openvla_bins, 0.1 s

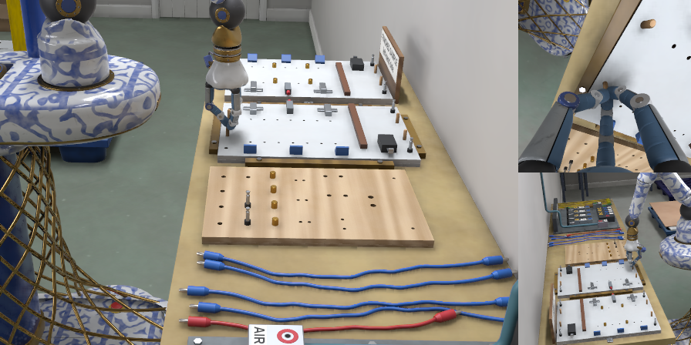R -72 -113 1560, -2 88 47, 100 2 1, 0, tips 0 0 142, 5 8 148, -6 8 148. Base. Camera 681, 2 -88 -47

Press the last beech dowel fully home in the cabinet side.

129 123 125 128 128 128 0 128 122 129 134 132 130 122 132 130 128 128 128
